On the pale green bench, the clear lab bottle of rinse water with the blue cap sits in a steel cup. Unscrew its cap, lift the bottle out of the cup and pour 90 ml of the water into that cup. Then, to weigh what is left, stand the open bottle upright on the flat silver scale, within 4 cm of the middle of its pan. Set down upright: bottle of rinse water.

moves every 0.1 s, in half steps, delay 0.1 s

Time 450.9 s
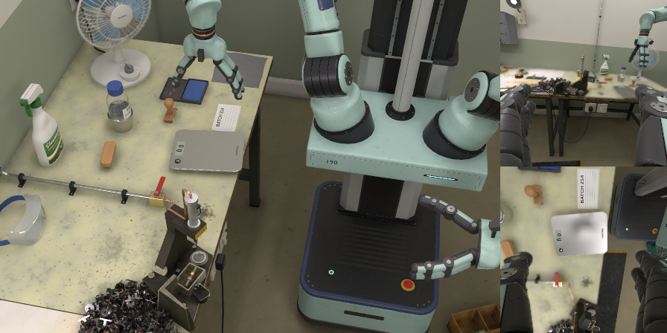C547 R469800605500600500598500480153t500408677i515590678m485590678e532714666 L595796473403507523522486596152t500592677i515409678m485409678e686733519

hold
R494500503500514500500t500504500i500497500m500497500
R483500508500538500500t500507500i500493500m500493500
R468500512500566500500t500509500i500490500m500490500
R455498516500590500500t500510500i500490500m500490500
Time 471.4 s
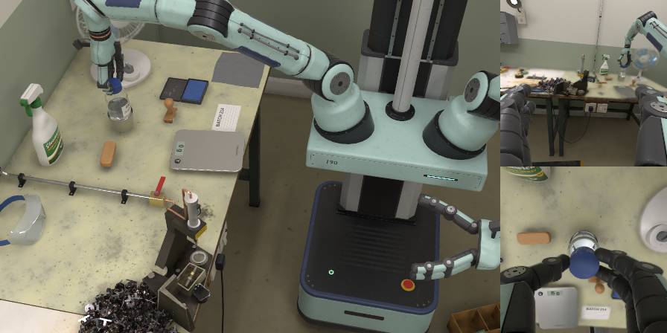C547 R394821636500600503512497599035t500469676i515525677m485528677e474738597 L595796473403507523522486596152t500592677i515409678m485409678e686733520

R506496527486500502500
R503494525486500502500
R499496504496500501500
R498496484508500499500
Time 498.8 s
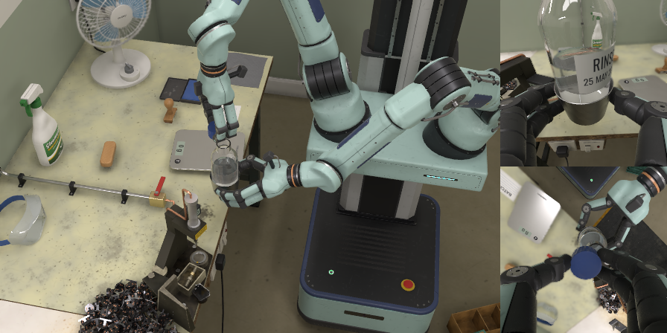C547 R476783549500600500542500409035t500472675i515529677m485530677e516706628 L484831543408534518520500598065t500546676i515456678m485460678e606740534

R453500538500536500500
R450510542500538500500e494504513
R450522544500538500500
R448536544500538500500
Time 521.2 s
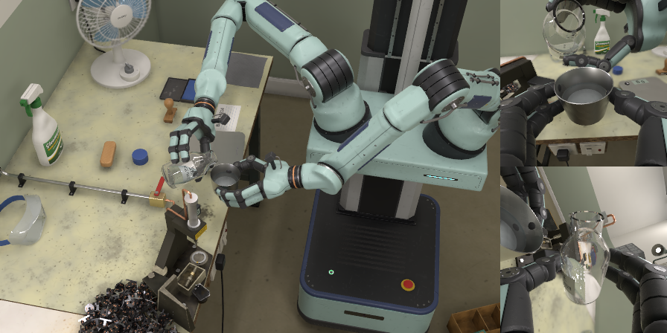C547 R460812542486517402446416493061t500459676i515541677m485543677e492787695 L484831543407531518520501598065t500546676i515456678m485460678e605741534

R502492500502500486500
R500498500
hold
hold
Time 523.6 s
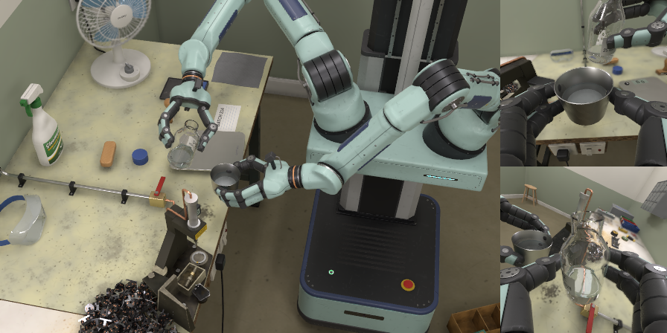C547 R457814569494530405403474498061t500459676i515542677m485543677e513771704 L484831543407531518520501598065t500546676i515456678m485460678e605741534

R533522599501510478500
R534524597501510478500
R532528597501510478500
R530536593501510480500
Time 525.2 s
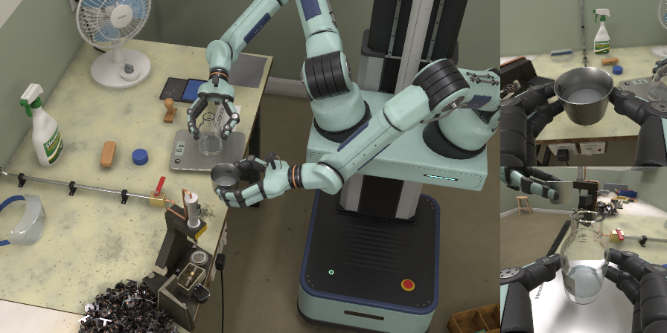C547 R468847607490533406401501511061t500459676i515542677m485543677e541779713 L484830543407531518520501598065t500546676i515456678m485460678e605740534

hold
R500500500
R500502500
R500502500
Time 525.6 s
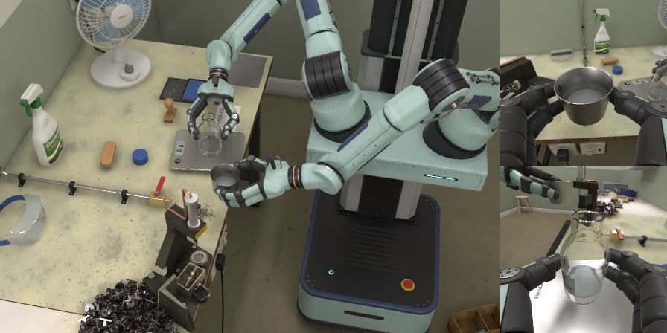C547 R468847607490533406401501511061t500459676i515542677m485543677e540779713 L484831543407531518520501598065t500546676i515456678m485460678e605740534

R502502502
hold
R500500500
hold
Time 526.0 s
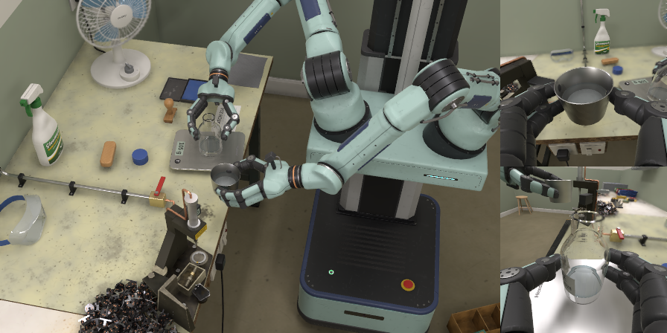C547 R468847607490533406401501511061t500459676i515542677m485543677e540779713 L484830543407531518520501598065t500546676i515456678m485460678e605740534

hold
R500500502502500500500t500528492i500477495m500478496
R502500502504500499500t500510498i500492499m500492499
Rt500499500i500500501m500500501
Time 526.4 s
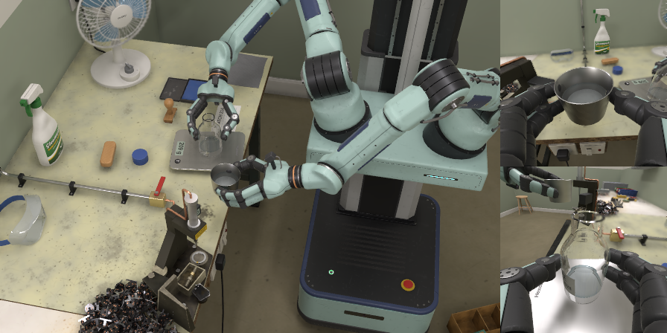C547 R468847607490534407401501511062t500458676i515542678m485544678e540778713 L484831543407531518520501598065t500546676i515456678m485460678e605740534

Ri500501500m500501500
hold
R500500500t500500499i500500499m500500499
Rt500498500i500502500m500502500
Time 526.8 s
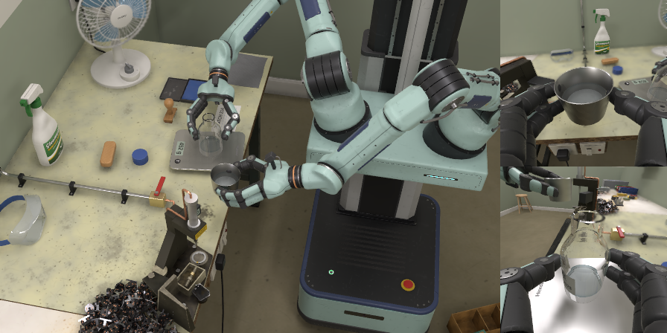C547 R469847607490534407401501511066t500456676i515544678m485546678e540778713 L484831543407531518520501598065t500546676i515456678m485460678e605740534

Rt500492500i500506500m500506500
Rt500487500i500510500m500510500
R500498502t500488500i500511500m500511500
R502496512t500489500i500511500m500511500
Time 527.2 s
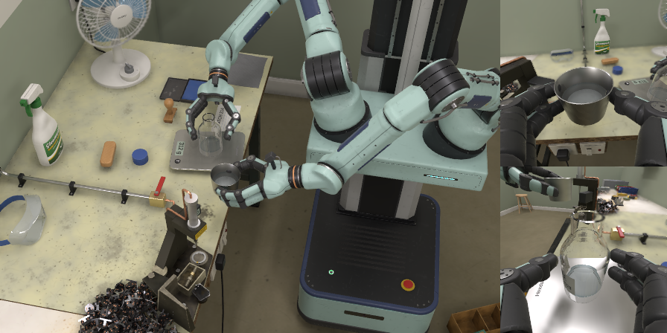C547 R468847607490535407401501511087t500445676i515553678m485555678e540777713 L484831543407531518520501598065t500546676i515456678m485460678e605740534

R504492529t500490500i500511500m500511500 L500498498
R506488547i500508500 L501492496
R508480562498500502500m500504500 L499486494
R510462574500500500500m500501500 L499480492
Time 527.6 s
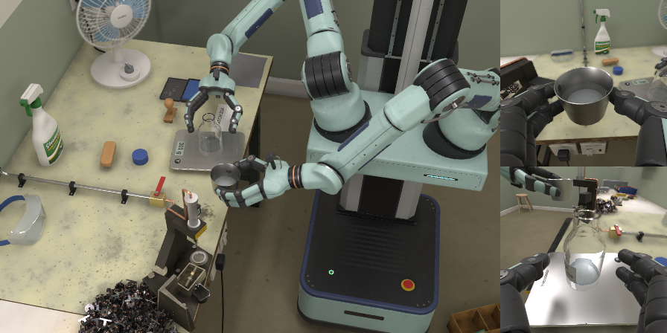C547 R469845617489534407401501512107t500435676i515563678m485565678e546775713 L484829542407531518520501598065t500546676i515456678m485460678e606740534

R510442574504500499500 L499474490
R506418545510500499500 L498466486
R502398512514500498500 L496462483
R502390488519500496500 L496456481
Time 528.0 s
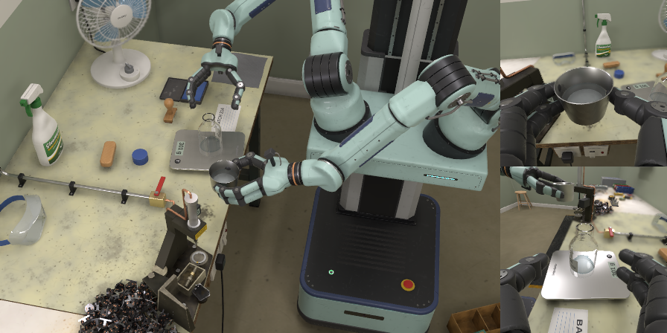C547 R471828627489541409401501513107t500435676i515564678m485565678e555758707 L483823540407531518520501598065t500546676i515456678m485460678e609737534

R501392474521500497500 L497452479
R505408448518500498500 L497454479
R509428420516500498500 L496458481
R513450401514500498500 L498464486
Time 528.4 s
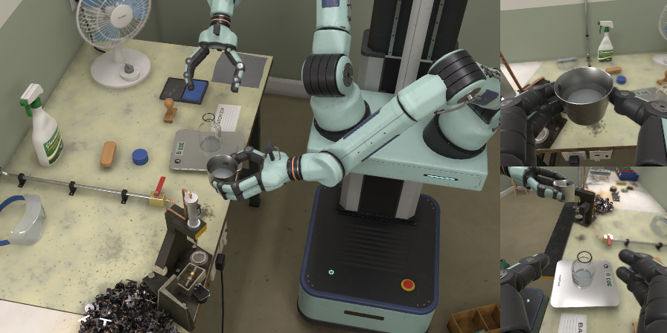C547 R472809617489554417401500513107t500435676i515564678m485565678e558735693 L482813535407531518520501598065t500546676i515456678m485460678e613733534

R516464393512500498500 L498470488e517494494
R516470393512502498500 L497478492
R514472391512502498500 L499484492
R514472391512500500500
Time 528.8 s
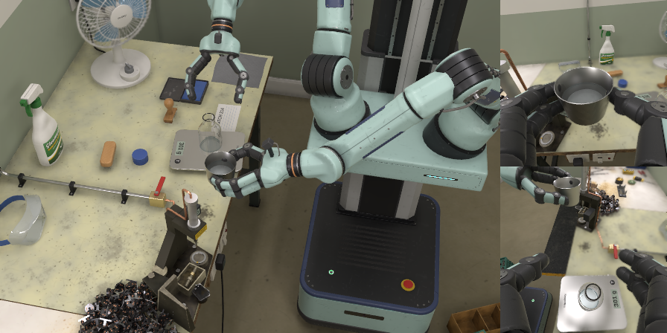C547 R475802595490564424401501514107t500435676i515564678m485565678e556721679 L482808533407531518520501598065t500546676i515456678m485460678e616732533

R516472391512500500500 L500496500
R516472391512502500500
R516472391510502499500 L500498500
R516472391510500499500
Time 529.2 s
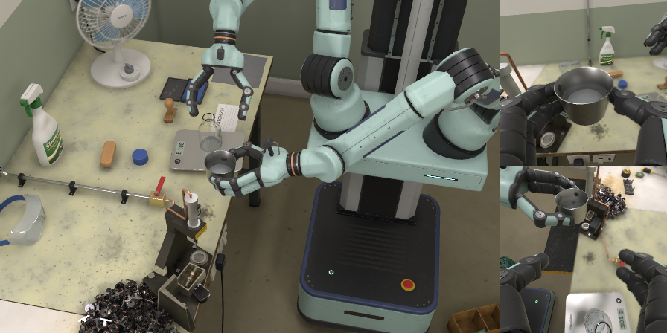C547 R478797572490572431401500514107t500435676i515564678m485565678e553711664 L482808533407531518520501598065t500546676i515456678m485460678e616732533

R514472393512500500500
R513474405510500499500
R513478419508500499500
R508482439504500499500
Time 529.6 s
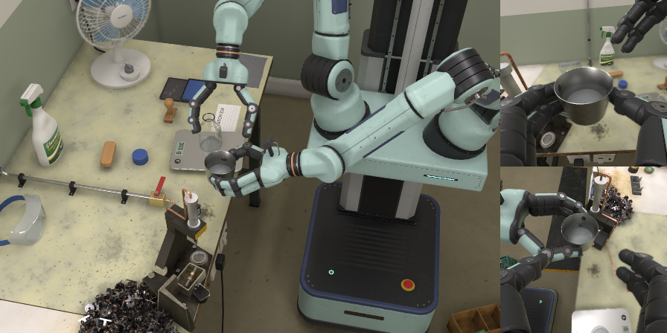C547 R481792552491578438401500514107t500435676i515564678m485565678e549704650 L482808533407531518520501598065t500546676i515456678m485460678e616732533

R506486456502500500500
R503492476502500500500
hold
hold
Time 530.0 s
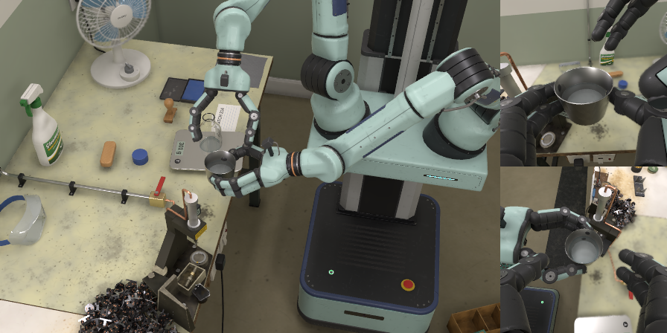C547 R482790546491579440401500515107t500435676i515564678m485565678e547703646 L482808533407531518520501598065t500546676i515456678m485460678e616732533

hold
R499514490t500504500i500496500m500496500
R497528477t500506500i500494500m500495500
R496542467m500495500
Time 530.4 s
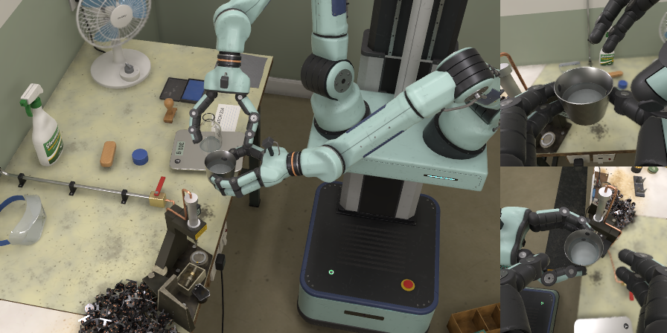C547 R481793544491579439401500515101t500438676i515561678m485562678e544703644 L482808533407531518520501598065t500546676i515456678m485460678e616732533

R497546463i500494500m500495500
R498540467i500494500m500495500
R497532475498500502500t500501500i500494500m500495500
R496524481t500503500i500495500m500495500
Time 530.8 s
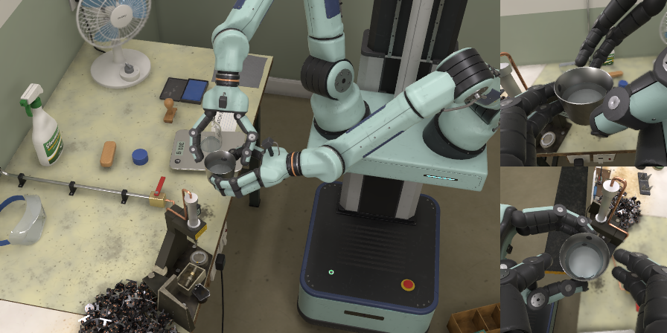C547 R481802537491579439401500514092t500441676i515554678m485556678e536702638 L482808533407531518519501598065t500546676i515456678m485460678e616732533

R498516488t500504500i500495500m500495500
R501508494t500504500i500495500m500495500
Rt500504500i500495500m500495500
Rt500505500i500495500m500495500
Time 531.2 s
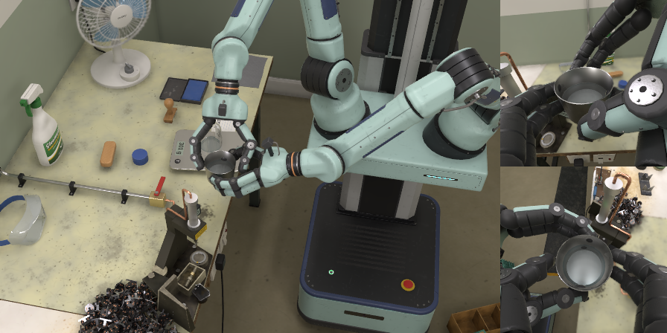C547 R480804535491579439401500514081t500446676i515548678m485550678e533702637 L482808533407531518520501598065t500546676i515456678m485460678e616732533

Rt500505500i500495500m500495500
R500500500t500505500i500500501m500495500
Rt500505500i500501500m500495500
Rt500505501m500495500
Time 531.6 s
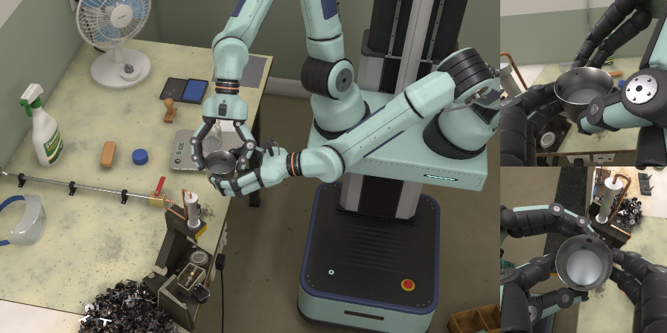C547 R480804535491579439401500515073t500451676i515547678m485545678e533702637 L482808533407531518520501598065t500546676i515456678m485460678e616732533

Rt500500501m500499500
Rt500513499i500489499m500490499
Rt500527494i500478497m500479496
Rt500537489i500471494m500470493
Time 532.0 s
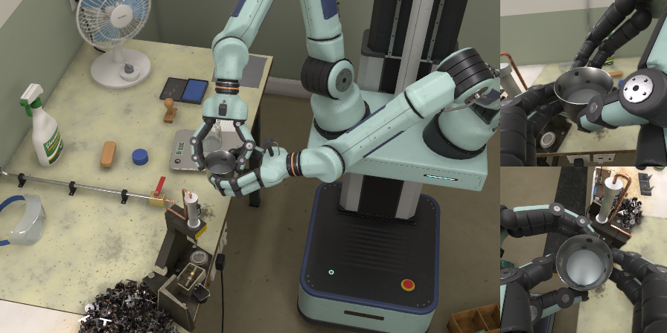C547 R480804535491579439401500514068t500454677i515545678m485544678e533702637 L482808533407531518520501598065t500546676i515456678m485460678e616732533

hold
Rt500537488i500469493m500469492
Rt500537489
hold
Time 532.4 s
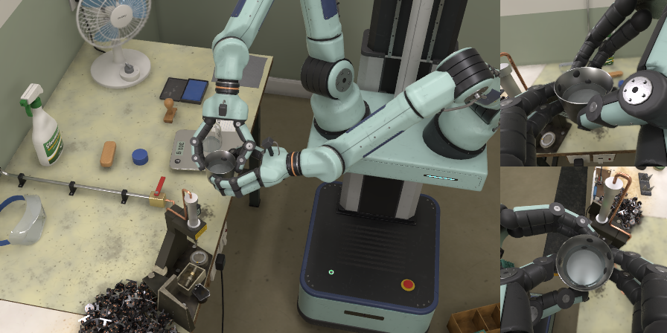C547 R480804535491579439401500515067t500455676i515545678m485544678e533702637 L482808533407531518520501598065t500546676i515456678m485460678e616732533

hold
L502500500498500498500t500480496i500516497m500515497
L504498499499500496500t500501500i500501500m500501500
Li500499500m500499500
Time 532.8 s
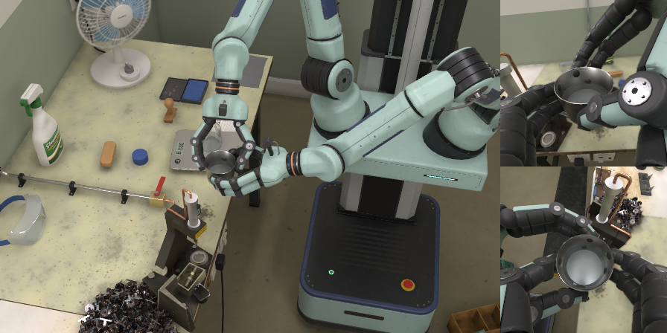C547 R480804535491579439401500514067t500455676i515545678m485544678e533702637 L482808533407532518520502598067t500547676i515456678m485460678e616732533

hold
Lt500499500i500499500
Lt500500499m500499500
Lt500504500i500496500m500495500
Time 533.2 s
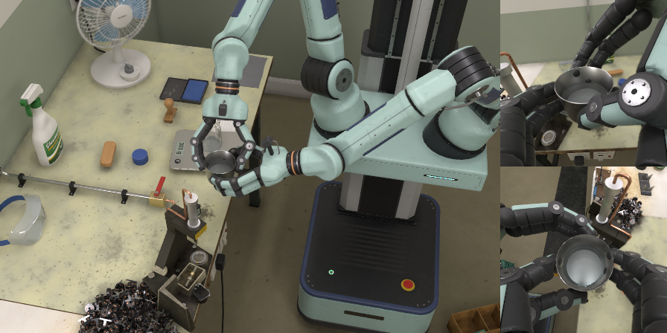C547 R480804535491579439401500515067t500455676i515545678m485544678e533702637 L482808533407533518520501598071t500549676i515454678m485458678e617731533

Lt500508500i500492500m500487500
Lt500511501i500490500m500486500
R500498502 L502500500t500511500i500489500m500487500
R495500509500502500500 L512496500t500509500i500490500m500489500
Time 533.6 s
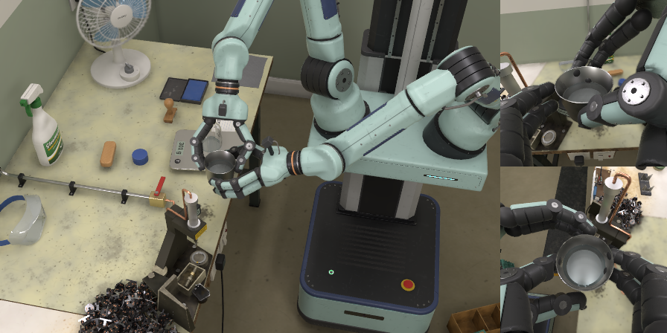C547 R480804535491579439401500515067t500455676i515545678m485544678e533702637 L482808533407533518520501598094t500560676i515444678m485444678e617731533

R485500518500504500500 L525492495t500505500m500493500
R478500529500506500500 L543486492t500502500
R471502538500508500500 L558480488
R461504547500510500500 L577474484500502502500
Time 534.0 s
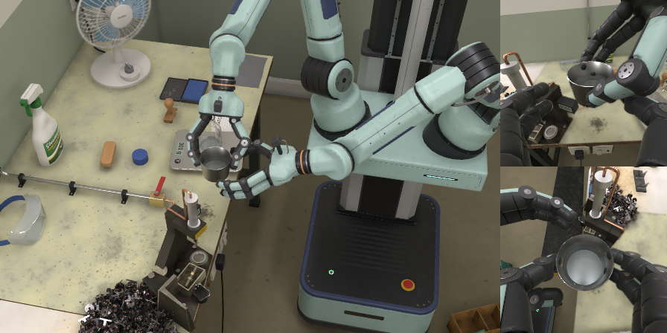C547 R476805541488578439402500519067t500455676i515545678m485544678e534703639 L491805531407533518519502598105t500565676i515438678m485438678e624727533

R454504558500512500500 L587470483
R446506570500516500500 L581474484
R439506577500518500500 L568478487502500500500
R435506580502518500500 L550484490
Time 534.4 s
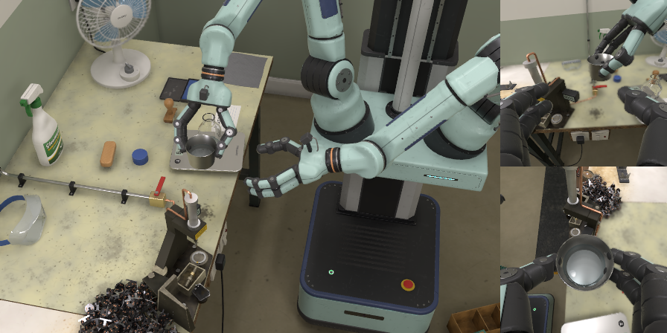C547 R464806555482578440404501529067t500455676i515545678m485544678e535703642 L508799528407531518519502598105t500565676i515438678m485437678e638720534

R433506580502516500500 L533490492
R435508582502518502500 L517496496500502500500
R435508580500518502500 L504498499
R435508580500518500500
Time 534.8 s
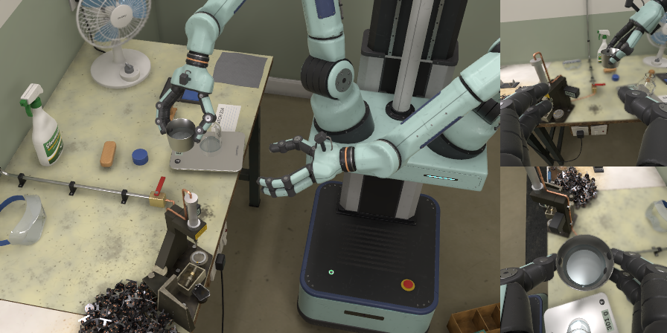C547 R450808572475578443409500541067t500455676i515545678m485544678e534704643 L512798527407531518520501598105t500565676i515438678m485437678e642719534

R435506580502518500500
R435508582502518500500
R435506580500518500500
R435506580500518500500
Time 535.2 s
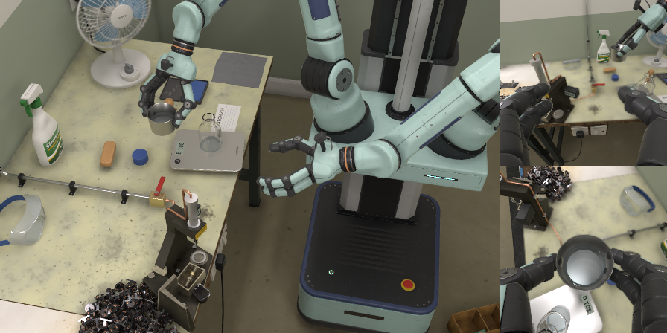C547 R433809592467578447416501553067t500455676i515545678m485544678e529704642 L512798527407531518520501598105t500565676i515438678m485437678e642719534

R435508580502518502500
R437512580502518502500
R439516579500516500500
R444520569500516500500
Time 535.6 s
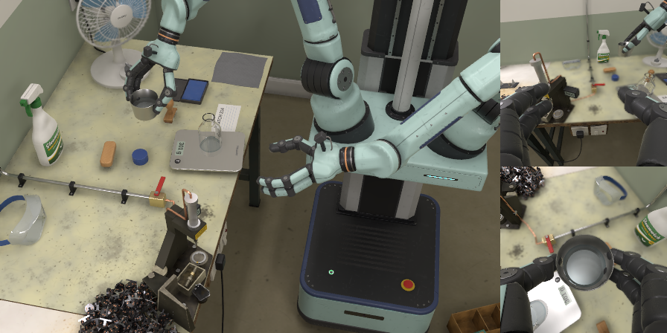C547 R421812607462578451422501562067t500455676i515545678m485544678e520706636 L512798527407531518520501598105t500565676i515438678m485437678e642719534

R452522560502514500500
R456522555502512502500
R457526551500512502500e428526420
R459530549500512502500
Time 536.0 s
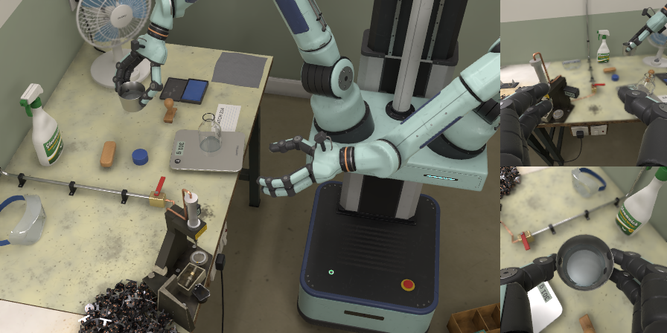C547 R411816618458578455427500569067t500455676i515545678m485544678e506709620 L512798527407531518520501598105t500565676i515438678m485437678e642719534

R458538557500512500500
R452546560500514500500
R449556562500514502500
R454568556502512502500
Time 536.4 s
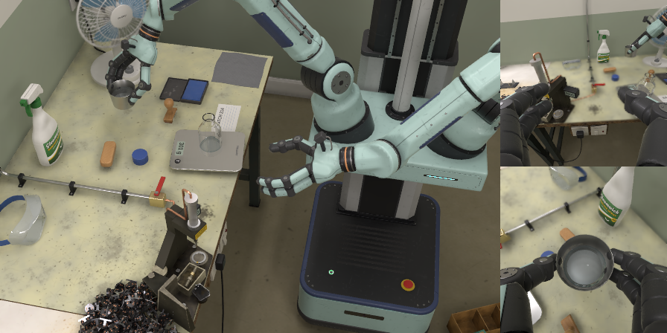C547 R401826631454578458434501575067t500455676i515545678m485544678e488722610 L512798527407531518520501598105t500565676i515438678m485437678e642719534

R464578546502510502500
R478586525500508502500
R492586511
R500576502
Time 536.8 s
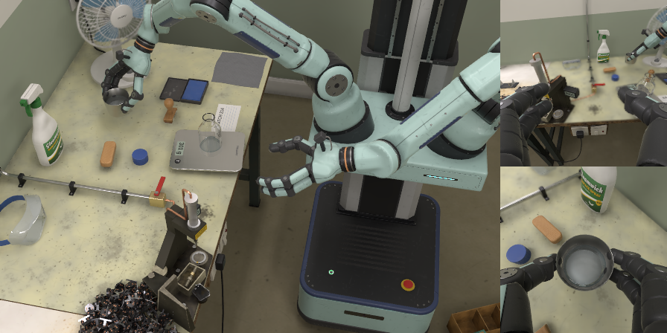C547 R395844638451578461438501578067t500455676i515545678m485544678e474736610 L512798527407531518520501598105t500565676i515438678m485437678e642719534

R502564500
R502550498
R502538500
R502524498
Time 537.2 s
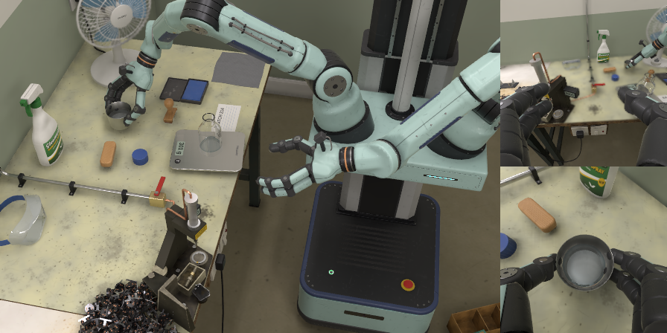C547 R396856638451578461438500578067t500455676i515545678m485544678e468744610 L512798527407531518520501598105t500565676i515438678m485437678e642719534

R500512500e493512491
hold
hold
hold
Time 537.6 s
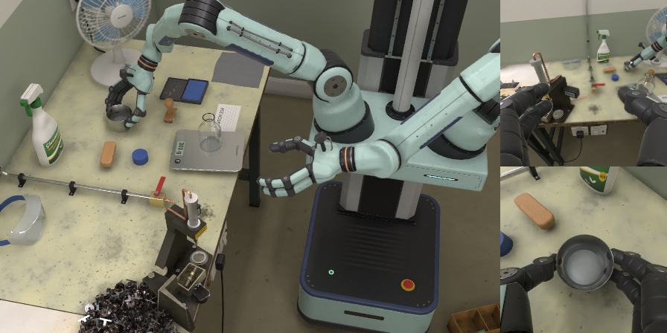C547 R395857638451578461438500578067t500455676i515545678m485544678e468745609 L512798527407531518520501598105t500565676i515438678m485437678e642719534

R502502500503500496500t500533490i500472494m500472494
R502502500504500497500t500515497i500487498m500487498
Rt500499500i500500501m500500501
R502500498502500498500i500501500m500501500
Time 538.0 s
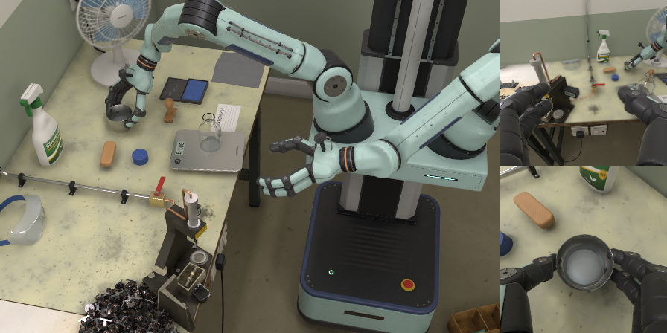C547 R396857638452579462438500579069t500454676i515546678m485544678e468745609 L512798527407531518520501598105t500565676i515438678m485437678e642719534

hold
Rt500499500i500500499m500500499
R500500500i500501500m500501500
Rt500495500i500505500m500506500
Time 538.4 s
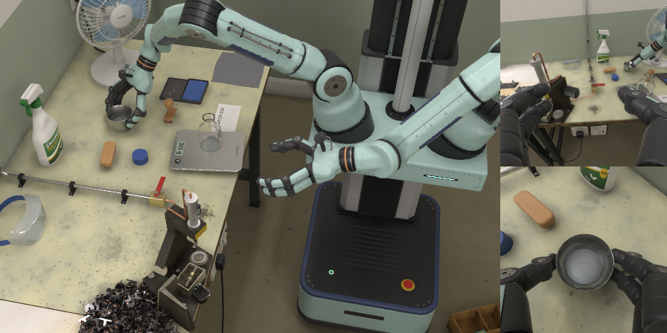C547 R396857638453580463438500579073t500452676i515548678m485546678e468745608 L512798527407531518520501598105t500565676i515438678m485437678e642719534

Rt500490500i500509500m500510500
R502498502t500489500i500510500m500511500
R505492505t500489500i500510500m500511500
R511484508t500490500i500510500m500510500
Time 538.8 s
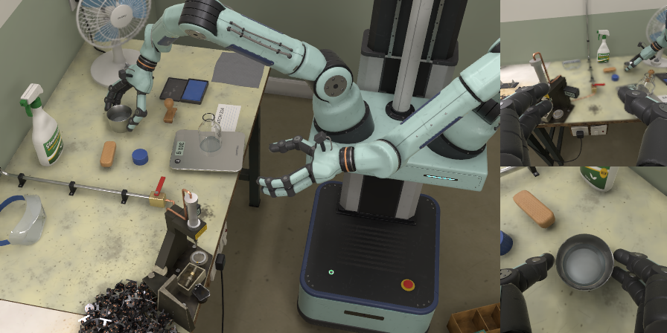C547 R396856638453580463438500579098t500439676i515560678m485559678e468744608 L512798527407531518520501598105t500565676i515438678m485437678e642719534

R517472512500500502500t500490500i500511500m500510500
R522460517i500507500m500507500
R527444522498500502500
R529432522
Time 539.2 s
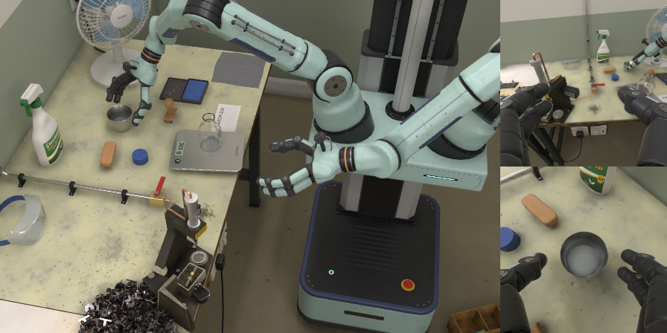C547 R401849642451579462438500579114t500431676i515568678m485567678e473737611 L512798527407531518520501598105t500565676i515438678m485437678e642719534

R529424522
R526422520
R518426515
R513434510
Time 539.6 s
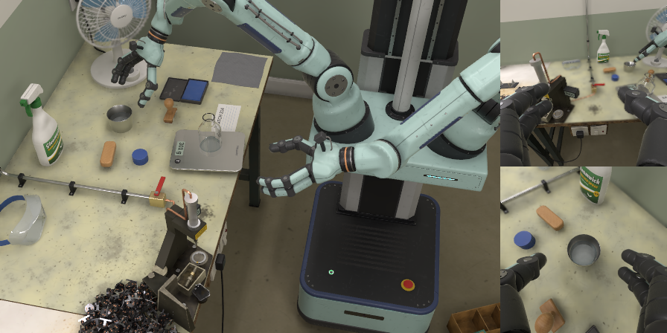C547 R406833646451579462438500579115t500431676i515568678m485568678e483726615 L512798527407531518520501598105t500565676i515438678m485437678e642719534

R507448507
R505462505
R504480503
hold
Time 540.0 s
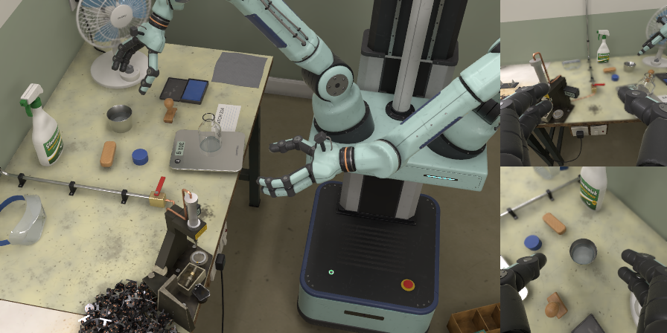C547 R407824647451579462438500579115t500431676i515568678m485568678e489721616 L512798527407531518520501598105t500565676i515438678m485437678e642719534

hold
hold
hold
hold
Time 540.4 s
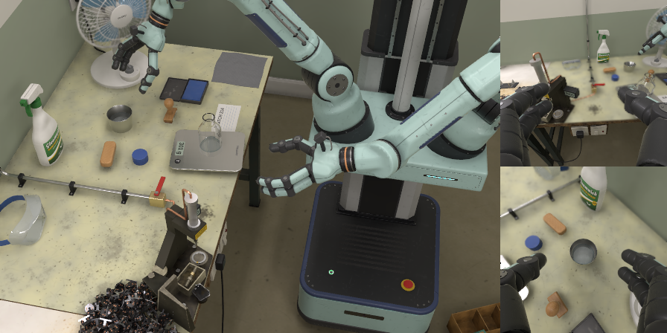C547 R407824647451579462438500579115t500431676i515568678m485568678e489721616 L512798527407531518520501598105t500565676i515438678m485437678e642719534

hold
hold
hold
hold
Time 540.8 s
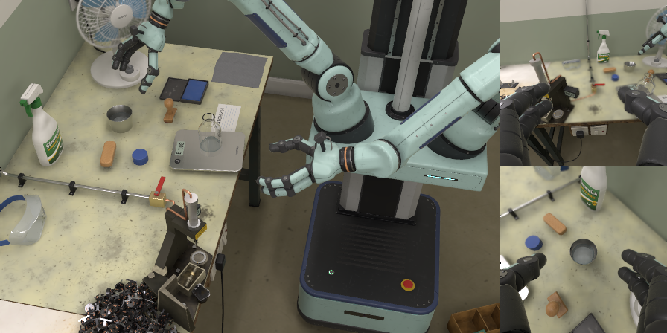C547 R407824647451579462438500579115t500431676i515568678m485568678e489721616 L512798527407531518520501598105t500565676i515438678m485437678e642719534

hold
hold
hold
hold
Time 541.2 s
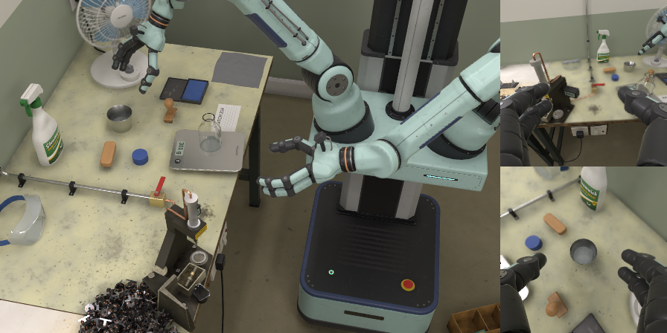C547 R407824647451579462438500579115t500431676i515568678m485568678e489721616 L512798527407531518520501598105t500565676i515438678m485437678e642719534

hold
hold
hold
hold
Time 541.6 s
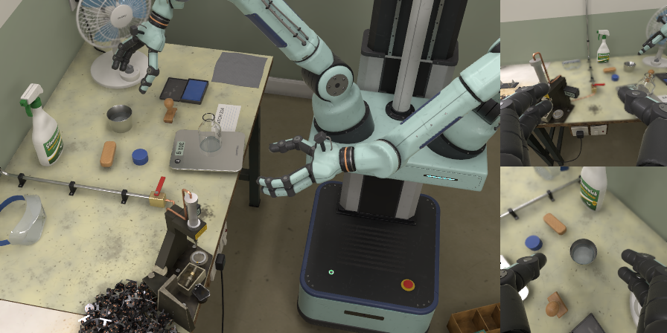C547 R407824647451579462438500579115t500431676i515568678m485568678e489721616 L512798527407531518520501598105t500565676i515438678m485437678e642719534

done
